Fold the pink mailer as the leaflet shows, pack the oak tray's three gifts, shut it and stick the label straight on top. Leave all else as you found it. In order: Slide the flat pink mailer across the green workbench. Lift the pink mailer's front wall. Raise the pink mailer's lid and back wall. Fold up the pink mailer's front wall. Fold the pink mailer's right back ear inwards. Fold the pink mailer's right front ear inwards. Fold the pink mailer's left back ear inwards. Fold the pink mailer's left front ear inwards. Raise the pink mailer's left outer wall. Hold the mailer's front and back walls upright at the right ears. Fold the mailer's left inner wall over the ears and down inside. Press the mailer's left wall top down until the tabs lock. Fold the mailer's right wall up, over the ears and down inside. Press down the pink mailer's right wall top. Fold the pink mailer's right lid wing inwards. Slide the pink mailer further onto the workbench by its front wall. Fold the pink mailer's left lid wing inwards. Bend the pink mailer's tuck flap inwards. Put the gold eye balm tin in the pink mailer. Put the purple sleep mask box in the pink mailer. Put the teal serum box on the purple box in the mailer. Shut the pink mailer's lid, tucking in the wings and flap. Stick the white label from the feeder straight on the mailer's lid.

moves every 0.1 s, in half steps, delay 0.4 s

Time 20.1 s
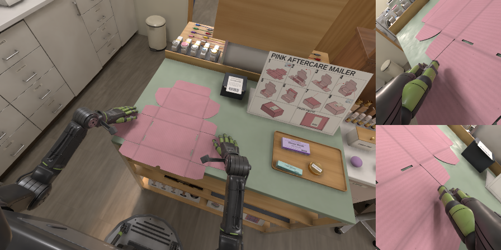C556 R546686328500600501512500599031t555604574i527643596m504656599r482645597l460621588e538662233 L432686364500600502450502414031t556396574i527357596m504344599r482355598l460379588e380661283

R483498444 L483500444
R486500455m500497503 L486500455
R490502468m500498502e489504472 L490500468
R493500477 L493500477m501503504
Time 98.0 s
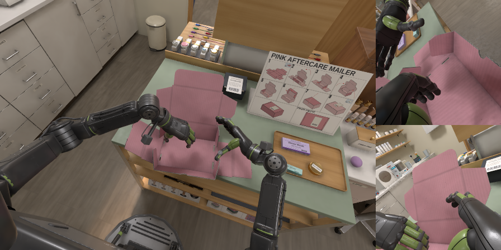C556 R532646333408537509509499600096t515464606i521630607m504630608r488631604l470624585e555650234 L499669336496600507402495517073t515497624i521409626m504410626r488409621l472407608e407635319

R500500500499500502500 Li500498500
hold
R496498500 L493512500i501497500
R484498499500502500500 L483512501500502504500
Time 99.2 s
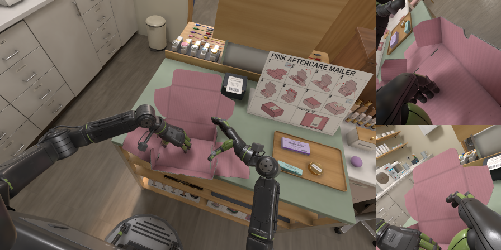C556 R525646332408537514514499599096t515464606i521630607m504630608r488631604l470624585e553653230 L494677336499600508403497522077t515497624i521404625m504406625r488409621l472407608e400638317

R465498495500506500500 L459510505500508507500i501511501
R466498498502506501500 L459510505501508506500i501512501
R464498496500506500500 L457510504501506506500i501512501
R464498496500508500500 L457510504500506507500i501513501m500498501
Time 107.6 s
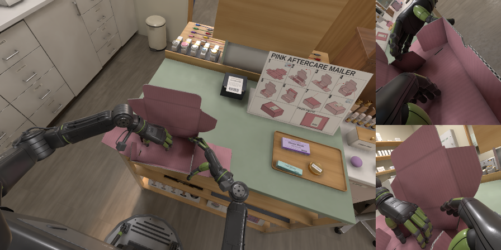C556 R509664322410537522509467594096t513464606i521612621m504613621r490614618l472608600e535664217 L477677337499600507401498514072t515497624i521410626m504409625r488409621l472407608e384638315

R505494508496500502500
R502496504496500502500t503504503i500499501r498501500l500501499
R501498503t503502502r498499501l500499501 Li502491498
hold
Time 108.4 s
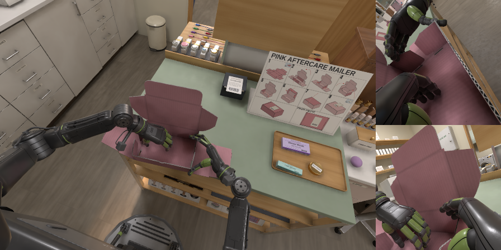C556 R511662324409537521509470595096t514469610i521609622m504612621r490610620l472606601e537663219 L477677337499600507401498514073t515497624i521408625m504409625r488409621l472407608e384638315

Rt501502501l500499500
R497502498497502501500t501503501r498498501l500499501 Li501497500
R493504496494504501500 Li501498500
R492506495
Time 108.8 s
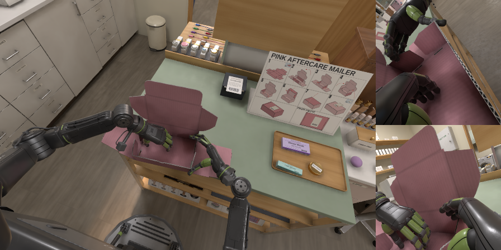C556 R511662324409537521509470595096t514469611i521608622m504611622r490609620l472606601e537663219 L477677337499600507401498514074t515497624i522406625m504410625r488409621l472407608e384638315

R490508494496502502500 Li501498501
R490512496496504502500 L498512496i501498501m501499501
R489514498r497498501 Li501498500m500499500
R488516500t501502502 Li501498500
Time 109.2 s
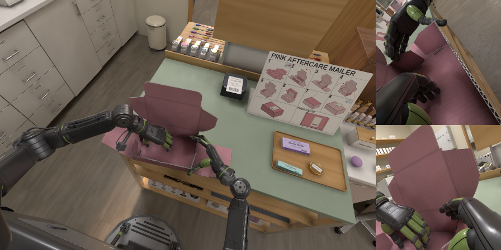C556 R510663323410537522511471595096t513470611i521608622m504611622r490609621l472605602e537663218 L477677337499600507401498514074t515497624i521407625m504410625r488409621l472407608e385638315

R489516503 Lm500501500
R489516503
Li501498500
hold
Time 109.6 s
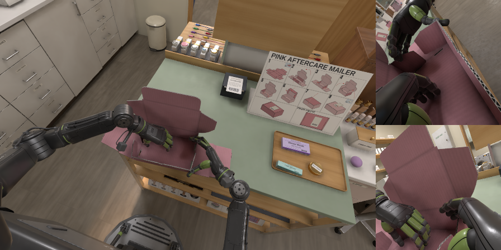C556 R510664322410537522512472595096t515469610i521608622m504611622r492609621l472604602e537664217 L477677337499600507401498514074t515497624i521408625m504409625r488409621l472407608e385638315

hold
hold
Rt489502501 Li502498500
Rt481501498
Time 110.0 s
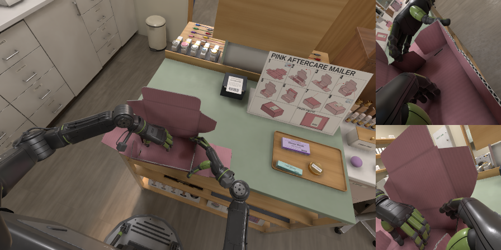C556 R510664322410537522511471595096t515467610i521608622m505611622r492609620l472604602e536664217 L477677337499600507401498514073t515497624i521409626m504410626r488409621l472407608e385638315

Rt484500497
Rt498499499r496498501 Li502499500
Rt507500502r495499501 Li502500500
R497510501t508500503 Li502501500
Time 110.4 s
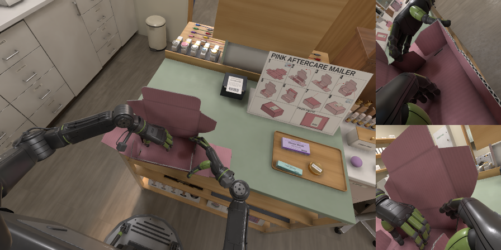C556 R509664323410537522511471595096t504468610i521608622m505612622r493610620l472604602e536664217 L477677337499600507401498514073t515497624i521408626m504410626r488409621l472407608e385638315

Lm499500500
Li502501500
hold
hold
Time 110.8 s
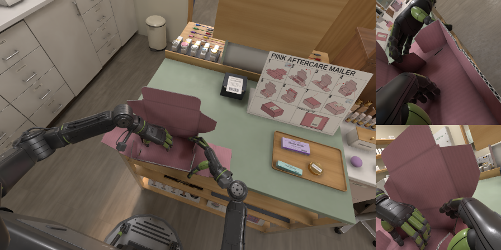C556 R509664323410537523512470595096t500466608i521608622m505612622r494611620l472604602e535664217 L477677337499600507401498514073t515497624i521408625m504410625r488409621l472407608e385638315

R499508502489500503500
R499508502488496504500 Lm500499499
R502510501488494504500 Li502502501m500499500
R502510501487494501500 Lm500499500
R502512501487494501500t500500501
R503512502486494503500
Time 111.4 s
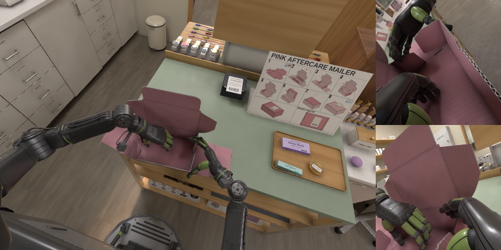C556 R509664323410538522511471595096t503467610i521608622m505612622r494611620l472604602e536664217 L477677337499600507401498514073t515497624i521408625m504410625r488409621l472407608e385638315

Rt499500499
R502514501489496503500 Li502503500
Rt499499499r496499501
Rt499501501
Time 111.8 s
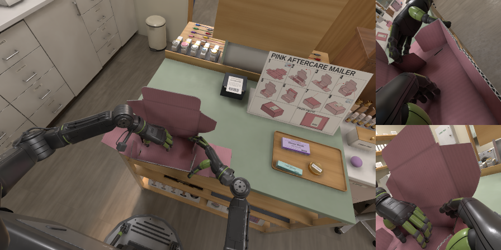C556 R510664323409538516507474596096t505470613i521608622m506612622r495611620l472604602e539663219 L477677337499600507401498514074t515497624i521408625m504409625r488409621l472407608e385638315

Li502504501
hold
hold
R500512500490498501500r497499501
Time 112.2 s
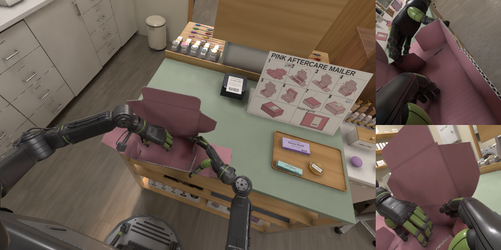C556 R510664323409538514505476597096t504469612i521608622m506612622r496611620l472604602e540662220 L477677337499600507401498514074t515497624i521408625m504409625r488409621l472407608e385638315

R502512501489496503500
R502512501489494503500 Li502504501
R502510501489494503500r496499501
R503510502489496503500
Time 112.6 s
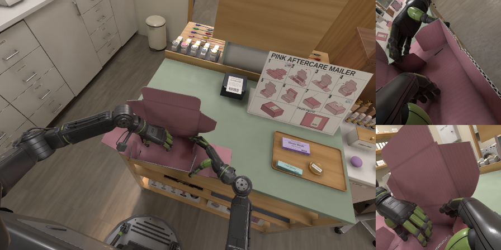C556 R510664323408538514505476597096t504470613i521608622m507612622r496611619l472604602e540662220 L477677337499600507401498514073t515497624i521409625m504409625r488409621l472407608e385638315

R503510502488496504500r497499500
R502512501489496503500 Li502504501
R502512501490496501500
R502512501490498501500r497500501
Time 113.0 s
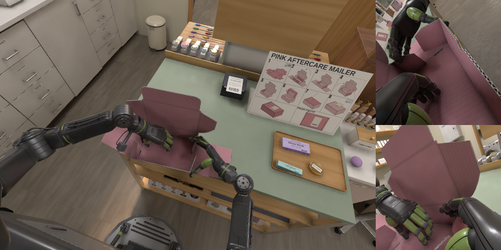C556 R511664322408538510502478598096t504470613i521608622m508612621r497612619l472604602e541661222 L477677337499600507401498514073t515497624i521409625m504409625r488409621l472407608e385638315

Li501505500
hold
Rr498500500
hold
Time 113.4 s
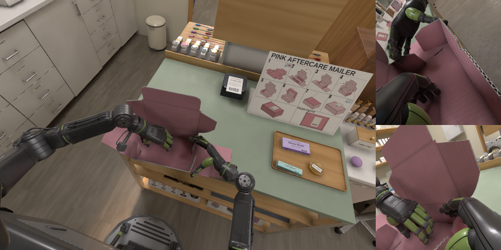C556 R511664322408538507499480598096t504470613i521608622m508612621r498611619l472604602e542661223 L477677337499600507401498514073t515497624i521409626m504409625r488409621l472407608e385638315

hold
R500512504t511522512i500494504m496489504r490490503l500497502 Li502505501
R497512508r490488503
R497512512t509513507i500492502m496490503r490490502
R494514513t506510504i500501500m496502500r491497501
R494516513t503513504i500501500m497502500
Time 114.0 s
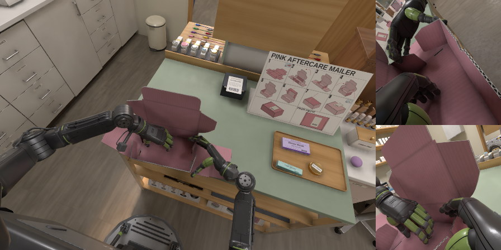C556 R511664322408538507499480598096t504471613i521607622m508612622r498611619l472604602e542661223 L478677337499600507401498514073t515497624i521409625m504409625r488409621l472407608e385638315

R494516510t502519505i500498501m497500500 Li502504500
R495516511t502521506i500495502
hold
hold
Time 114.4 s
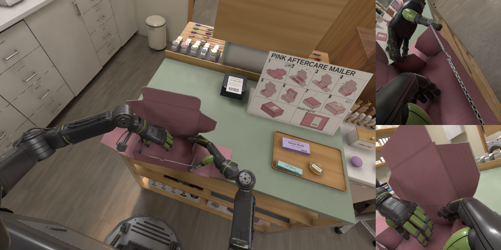C556 R511663324408538507499480598096t513484622i521603625m507605625r496602620l472601604e542661225 L478677337499600508401498514073t515497624i521410626m504409625r488409621l472407608e385638315

hold
R497516508 L494512498i503501501
R497518505 L494510498498502506500
R498520503m497497501 L494498498
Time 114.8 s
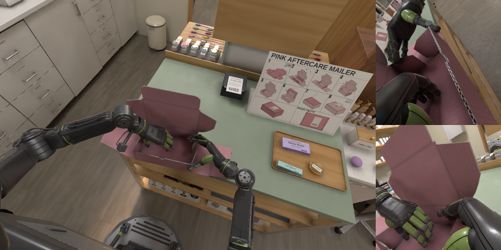C556 R511663325408538506498480598096t513487623i521597627m507607624r496603620l472601604e542661226 L478677336499600508401498514072t515497624i521411625m504409625r488409621l472407608e385638315

R498522503 L497484498i503501500
L496460502
L497434505i498498499
Rt500514503i499500500m497494502r491493503l500499501 L493412507
L486400510500502500500
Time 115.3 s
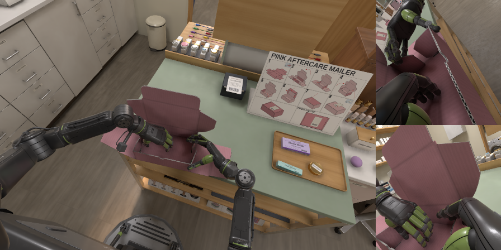C556 R511663324408538506498479598096t515491624i521596627m507608624r496606619l472601604e542661226 L477677336497600507401496514072t515497624i523412626m504409625r488409621l472407608e385638316

L468404513498504499500i499499500
L451416514498504496500
L425442514495502492500
L403468515493500489500
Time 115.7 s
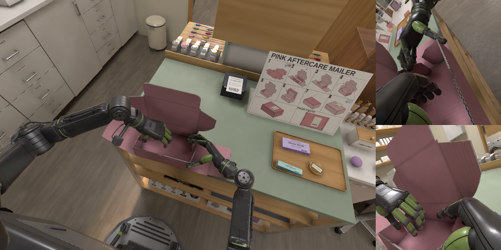C556 R511664325408538507499479598093t516493625i521596627m507607625r496608619l472600604e542661225 L475661337497600508401496515073t515497624i522410625m504409625r488409621l472407608e385631321

Ri501500500 L386488516490500486500
L377496515489502484500
Rr492492503 L377502515490502482500
L382510515492500479500
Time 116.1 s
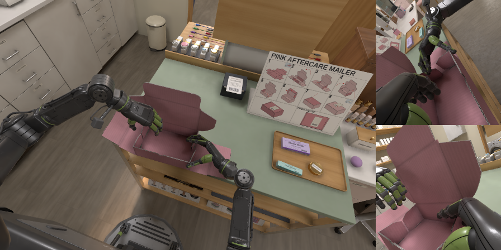C556 R511664325408538507499479598091t516494625i520596627m507605625r496608619l472600605e542661225 L463646339501600506401500517073t515497624i521409625m504409625r488409621l472407608e372625319

L386524516490498470500
L392540517490498463500
L407556517491496459500e454502431
L427568515492496457500e479522447
